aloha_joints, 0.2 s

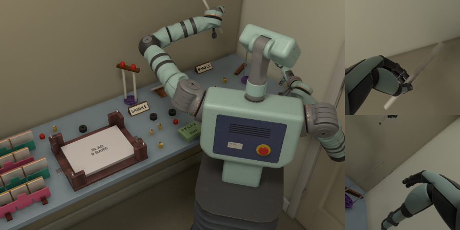R joints 25 31 -20 117 17 -38 35, 560 -119 160, 73 28 -62, 54 31 78, 81, tips 13 -10 103, 18 89 104, 3 90 105. L joints 89 67 -55 108 56 -83 33, 630 229 394, 69 55 -47, -70 67 -25, 8, tips 14 -29 105, 20 -50 105, 6 -49 106. Torso joints 251. Base. Camera -1029 53 1221, 74 16 -66, 22 -98 0
[1.545, 1.166, -0.966, 1.882, 0.972, -1.443, 0.583, 0.10, 0.014, -0.029, 0.105, 0.020, -0.050, 0.105, 0.006, -0.049, 0.106, 0.430, 0.540, -0.357, 2.048, 0.289, -0.669, 0.603, 1.00, 0.013, -0.010, 0.103, 0.018, 0.089, 0.104, 0.003, 0.090, 0.105, 0.251, 0.000, 0.000, 0.000]

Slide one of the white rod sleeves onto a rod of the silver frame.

[1.573, 1.092, -1.022, 1.839, 0.873, -1.343, 0.469, 0.00, 0.013, -0.036, 0.102, 0.020, -0.048, 0.105, 0.005, -0.045, 0.104, 0.429, 0.540, -0.357, 2.048, 0.288, -0.666, 0.603, 1.00, 0.013, -0.010, 0.103, 0.018, 0.089, 0.104, 0.003, 0.090, 0.105, 0.251, 0.000, 0.000, 0.000]
